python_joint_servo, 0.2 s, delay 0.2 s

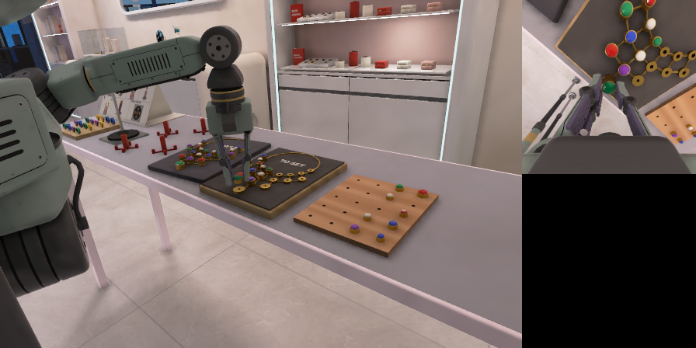R joints -51 104 72 119 69 98 84, 611 -78 64, 1 0 -100, 40 -92 0, 22. Torso joints 577. Base. Camera 23 -373 346, 85 35 -40, 35 -93 -9
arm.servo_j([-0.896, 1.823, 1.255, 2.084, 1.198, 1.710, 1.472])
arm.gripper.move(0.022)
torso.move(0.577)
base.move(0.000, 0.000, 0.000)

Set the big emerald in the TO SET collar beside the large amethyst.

arm.servo_j([-0.898, 1.800, 1.290, 2.108, 1.234, 1.685, 1.465])
arm.gripper.move(0.000)
